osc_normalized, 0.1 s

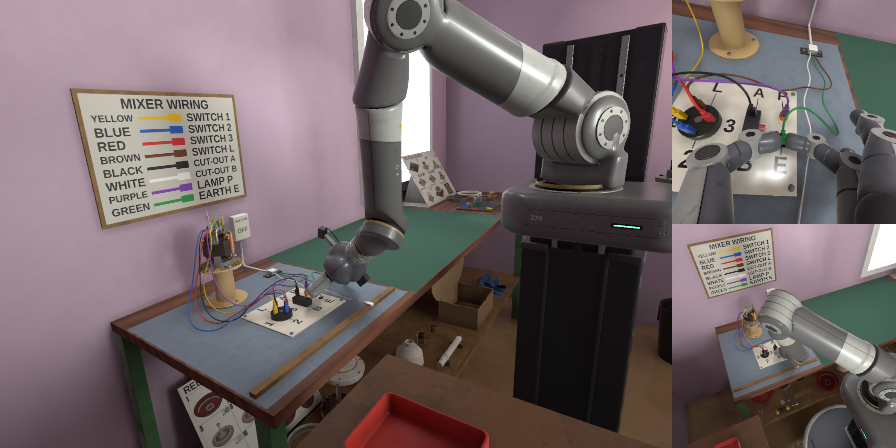R 251 -507 36, 1 -75 -66, -99 -11 11, 3, tips 0 -15 158, 30 94 176, 0 11 160, -30 94 176. Base. Camera 865 135 424, -71 -66 -25, -67 74 -7

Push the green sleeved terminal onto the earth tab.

[0.000, 0.000, -0.009, 0.000, 0.000, 0.000, 1.00, 0.000, 0.000, 0.000, 0.000, 0.000, 0.000, 0.000, 0.000, 0.000, 0.000, 0.000, 0.000, 0.000, 0.000, 0.000]
